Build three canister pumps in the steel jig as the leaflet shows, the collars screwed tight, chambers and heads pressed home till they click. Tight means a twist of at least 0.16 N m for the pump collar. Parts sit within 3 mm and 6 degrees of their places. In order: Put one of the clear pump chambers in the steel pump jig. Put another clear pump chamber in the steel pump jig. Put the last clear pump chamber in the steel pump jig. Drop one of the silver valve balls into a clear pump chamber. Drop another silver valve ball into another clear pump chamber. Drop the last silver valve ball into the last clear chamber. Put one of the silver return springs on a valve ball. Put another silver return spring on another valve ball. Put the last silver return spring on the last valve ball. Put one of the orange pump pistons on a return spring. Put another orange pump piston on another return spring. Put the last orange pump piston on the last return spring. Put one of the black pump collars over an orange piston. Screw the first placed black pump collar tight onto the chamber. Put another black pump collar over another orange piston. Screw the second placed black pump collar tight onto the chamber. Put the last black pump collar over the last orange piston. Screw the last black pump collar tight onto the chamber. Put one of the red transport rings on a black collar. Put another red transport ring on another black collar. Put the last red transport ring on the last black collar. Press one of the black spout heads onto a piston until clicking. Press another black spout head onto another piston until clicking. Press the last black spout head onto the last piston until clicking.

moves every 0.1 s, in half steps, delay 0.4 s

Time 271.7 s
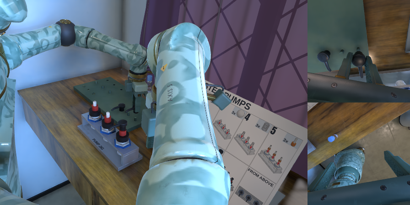C530 R512583341500600501539501408110e504551271 L494629470500600500534499406028e424566488

L442450412
L437464402499502502500
L435474402
L441494410
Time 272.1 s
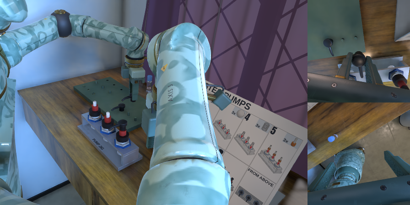C530 R512583341500600501539501408110e504551271 L489616464501600500534500406028e422559489

L449512425499502502500
L470520454
L487518481
L497510497498500501500
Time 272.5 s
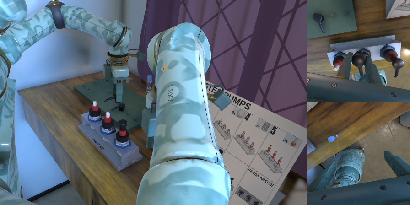C530 R512583341500600501539501408110e504551271 L476609444501600501533500406028e419552488

hold
hold
hold
L500502500
